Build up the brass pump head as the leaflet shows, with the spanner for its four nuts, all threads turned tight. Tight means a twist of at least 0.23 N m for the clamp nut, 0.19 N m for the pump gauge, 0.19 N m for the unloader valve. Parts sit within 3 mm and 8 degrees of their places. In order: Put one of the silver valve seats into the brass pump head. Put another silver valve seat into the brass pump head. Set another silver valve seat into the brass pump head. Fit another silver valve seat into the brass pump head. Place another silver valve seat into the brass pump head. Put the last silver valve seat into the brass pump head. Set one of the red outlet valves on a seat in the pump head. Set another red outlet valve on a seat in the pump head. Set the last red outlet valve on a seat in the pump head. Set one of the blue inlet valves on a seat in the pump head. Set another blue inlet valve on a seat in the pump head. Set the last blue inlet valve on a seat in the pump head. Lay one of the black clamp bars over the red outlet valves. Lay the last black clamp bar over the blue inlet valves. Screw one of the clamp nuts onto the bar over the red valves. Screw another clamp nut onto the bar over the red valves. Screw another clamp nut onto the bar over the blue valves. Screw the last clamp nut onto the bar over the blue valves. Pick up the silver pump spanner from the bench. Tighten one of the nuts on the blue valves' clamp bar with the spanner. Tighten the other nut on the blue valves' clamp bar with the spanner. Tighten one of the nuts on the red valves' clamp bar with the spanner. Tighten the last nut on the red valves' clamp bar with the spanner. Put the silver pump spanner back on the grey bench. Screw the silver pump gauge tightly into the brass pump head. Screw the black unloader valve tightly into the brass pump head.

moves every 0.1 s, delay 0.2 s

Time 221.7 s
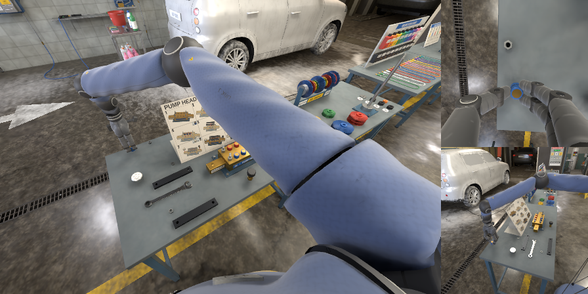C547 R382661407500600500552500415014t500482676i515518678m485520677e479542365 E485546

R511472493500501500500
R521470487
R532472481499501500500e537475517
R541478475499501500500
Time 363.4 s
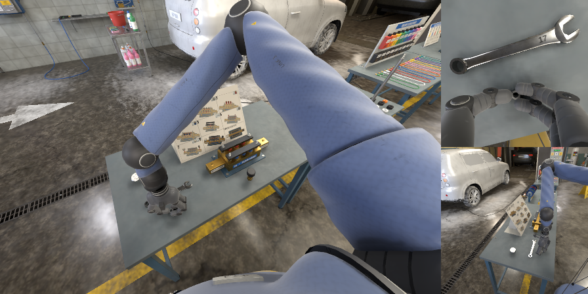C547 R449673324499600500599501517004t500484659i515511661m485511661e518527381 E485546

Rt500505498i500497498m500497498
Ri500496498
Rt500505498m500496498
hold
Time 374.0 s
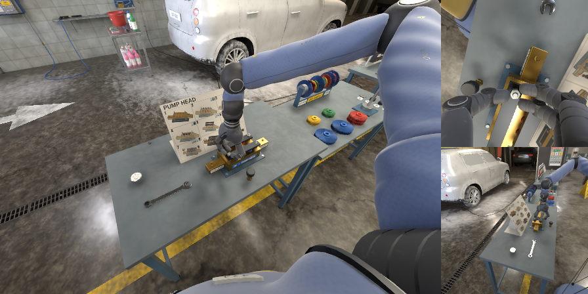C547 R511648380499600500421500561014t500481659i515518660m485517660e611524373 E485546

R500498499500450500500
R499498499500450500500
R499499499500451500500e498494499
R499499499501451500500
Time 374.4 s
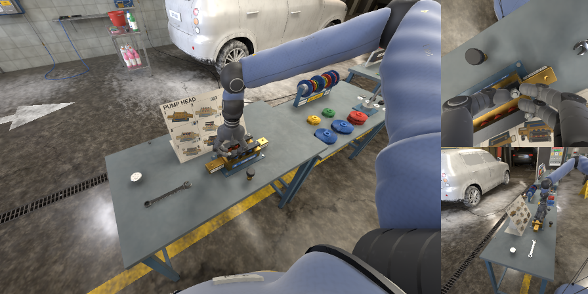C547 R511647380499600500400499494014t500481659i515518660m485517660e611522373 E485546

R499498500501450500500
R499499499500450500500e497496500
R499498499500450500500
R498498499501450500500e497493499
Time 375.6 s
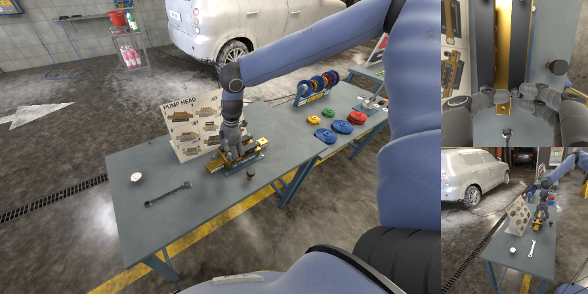C547 R510647380500600500560500420014t500481659i515518660m485517660e606513372 E485546

R499498498500451500500e497493498
R499499498500450500500
R500499498500450500500e498495499
R500499498500450500500
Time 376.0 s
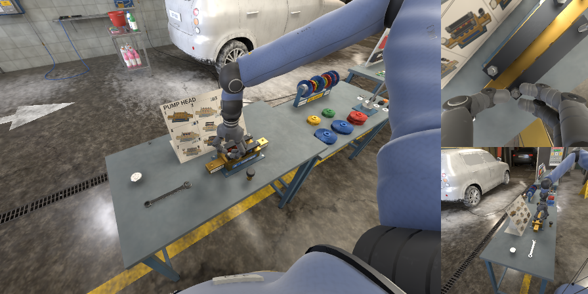C547 R510647380500600500598500478014t500481659i515518660m485517660e605509372 E485546

R499500498500450500500t500501500m500499500e497493499
R499501498500454500500t500505500i500495501m500495500e503506501
R500499499501459500500e510513501
R501500499500472500500t500505500i500495500m500495500
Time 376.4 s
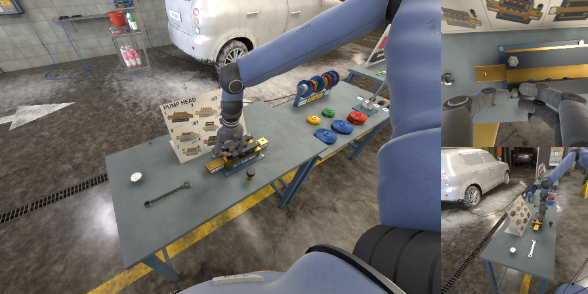C547 R510648380500600500588500548014t500481659i515518660m485517660e603506372 E485546

R500500498500487500500t500499500i500494500m500495500
Ri500494500m500495500
Ri500495500m500499500
R499499499500509500500t500502499i500499499m500499499
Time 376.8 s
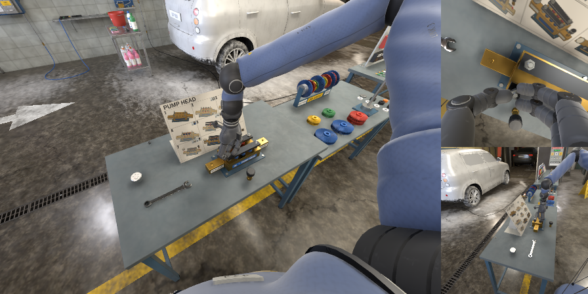C547 R510648380500600500560500580004t500485659i515512660m485512660e604509372 E485546

R499499498500523500500t500505498i500499498m500498498
R499499499500537500500m500497498
R499499499500545500500t500506497i500497497m500495497e504509501
R499499499500549500500m500494497
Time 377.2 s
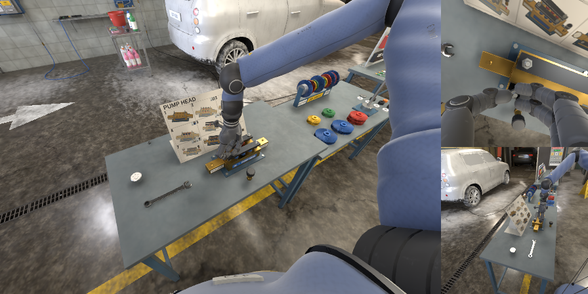C547 R510648380500600500571500570003t500485659i515510661m485511661e605510372 E485546

R499499499500550500500t500506497i500495498
R499499499500550500500e505509501
R499499499500550500500
R499499499500550500500
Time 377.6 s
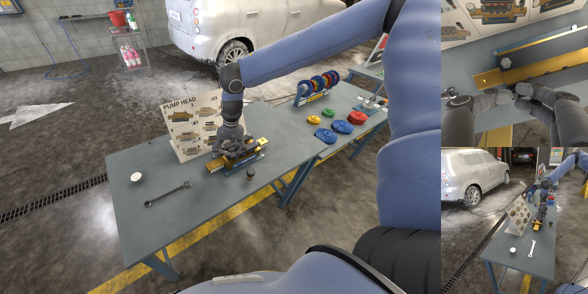C547 R510648380500600500599500510003t500485659i515510660m485511661e607514373 E485546

R500499499500550500500e504508500
R500499499500550499500
R499499499500550499500
R499499499500549500500e506510501
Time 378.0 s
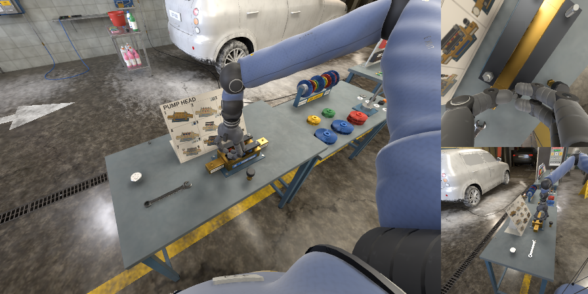C547 R510648380499600500582500442003t500485659i515510660m485511661e608516373 E485546

R500499499500549500500
R500500498500549500500e505509500
R499500498500549500500e503500499
R499499498500549500500
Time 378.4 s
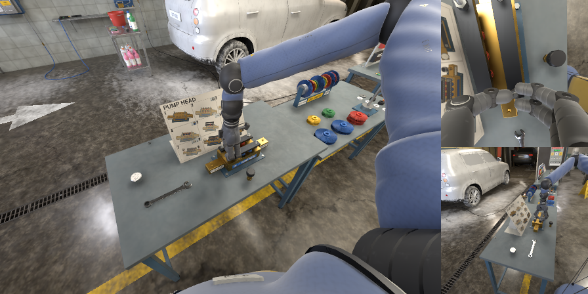C547 R510648380500600500524500403003t500485659i515510661m485511661e609519373 E485546

R499499498500549500500e503504500
R499499498500549500500
R499499498500550500500e505508500
R499499498500550500500
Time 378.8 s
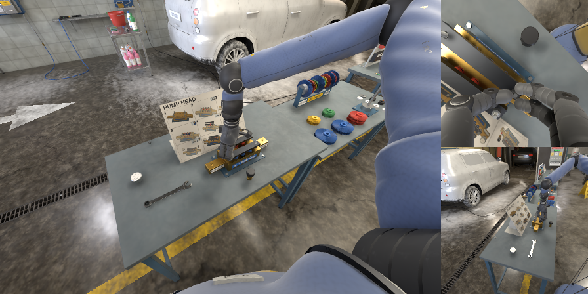C547 R511648380500600500455500410003t500485659i515510661m485511661e609520373 E485546

R499499498500550500500e505508500
R499499498500550500500
R499499498500550500500e504507500
R499499498500550500500
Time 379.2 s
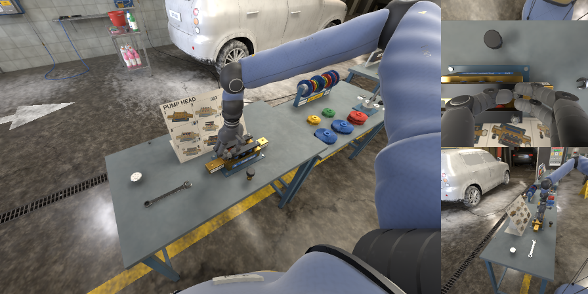C547 R511648380500600500408500462003t500485659i515510661m485511661e611522373 E485546

R498499498500550500500e505507500
R498499498500550500500
R498499498500550500500e504508500
R498499498500548500500
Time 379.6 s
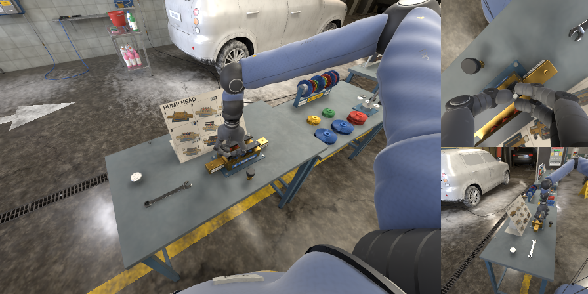C547 R511648380500600500405500532003t500485659i515510661m485511661e611525374 E485546

R498499499500543500500e504507500
R498499499500536500500t500504498i500497498m500496498
R498499499500521500500t500501499i500499499m500499499
Rt500499500i500501500m500501500
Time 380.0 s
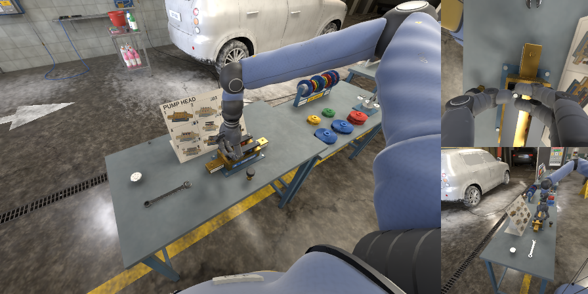C547 R511648379500600500446500584003t500485659i515510661m485511661e612528374 E485546

R499499499t500497500i500503500m500503500
Rt500496500i500504500m500504500
Rt500495500i500506500m500506500
Rt500498500i500506500m500505500
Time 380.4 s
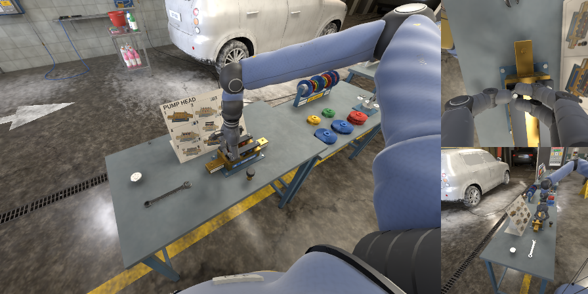C547 R511648379500600500463500593005t500484659i515511661m485512661e612529374 E485546

hold
hold
hold
hold
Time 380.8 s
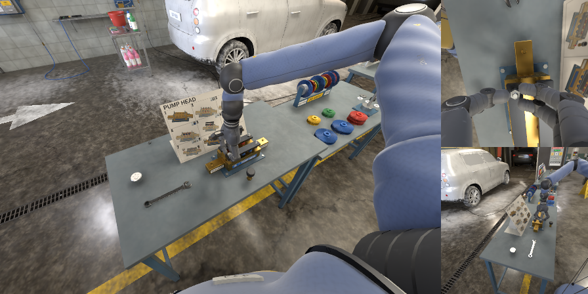C547 R511648379500600500463500593014t500480659i515517661m485517661e612529374 E485546

hold
R499498499500486500500e501497499
R499497499501470500500
R500496499501459500500
R500497499500453500500e502494498
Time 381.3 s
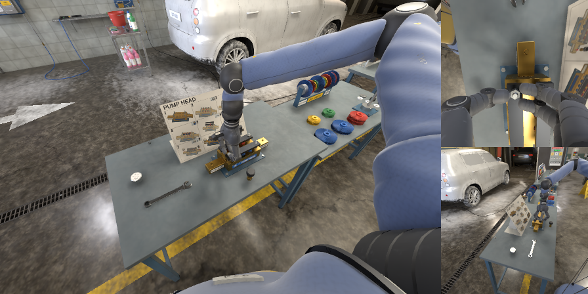C547 R511648380500600500451500587015t500480659i515518661m485518661e612528374 E485546

R500498499500450500500
R499498499500450500500
R499498499500450500500e500496499
R499499500500449500500
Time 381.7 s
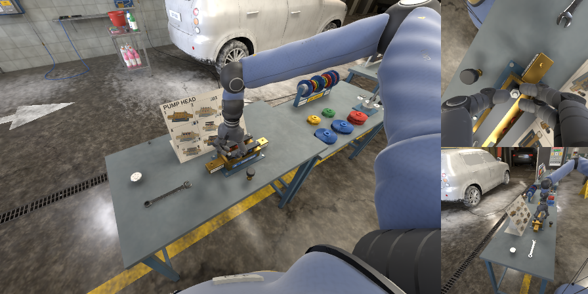C547 R511647380500600500407500538015t500480659i515518661m485518661e612525373 E485546

R499499500501449500500e499494499
R499499499501450500500
R499498499501450500500e498494499
R499499499500450500500
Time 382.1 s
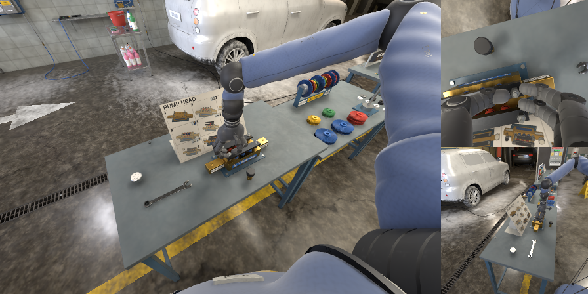C547 R511647380499600500406500466015t500480659i515518661m485518661e611523373 E485546

R499498499500449500500e498494499
R499498499500449500500
R498498499501450500500
R498499499501450500500e497496500
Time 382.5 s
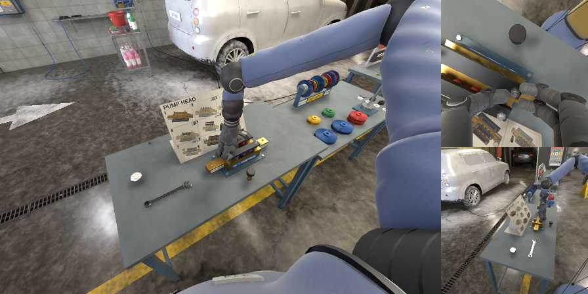C547 R511647380500600500452499412015t500480659i515518661m485518661e610520373 E485546

R499499499500450500500
R499498499500450500500e496493499
R499499498500450500500
R498498498501449500500e497493499
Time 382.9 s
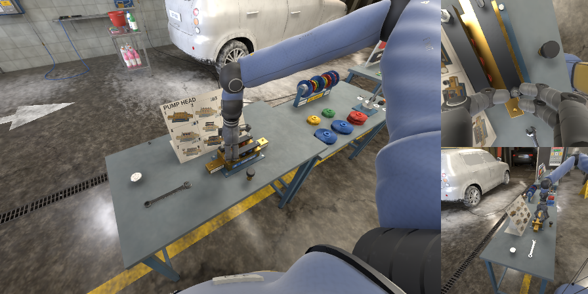C547 R510648380500600499522499402015t500480659i515518661m485518661e608518373 E485546

R499499498501449500500
R499499498500450500500e498494499
R499499498500450500500
R499498499500450500500e498494499
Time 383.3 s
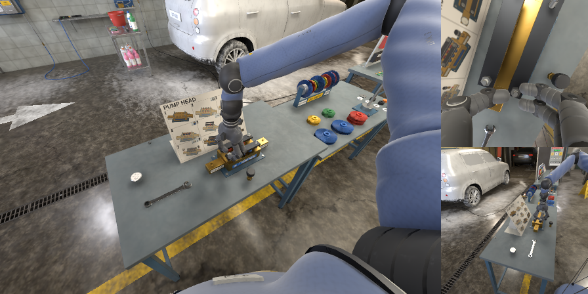C547 R510648380500600500581500442015t500480659i515518661m485518661e607514373 E485546

R500499498500450500500
R500499498500450500500e499493498
R499499498500449501500
R499499498500449500500t500502500i500498500m500498500e498494499
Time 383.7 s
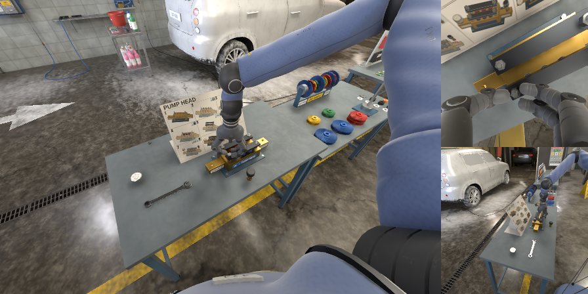C547 R510648380500600500600500510015t500480659i515518661m485518661e605511372 E485546

R500501498501453500500t500506500i500494500m500494500e503506501
R499501498501459500500t500506500e507513502
R500501498500472500500t500505500i500494499m500494499
R500499499500487500500t500499500i500494499m500494499
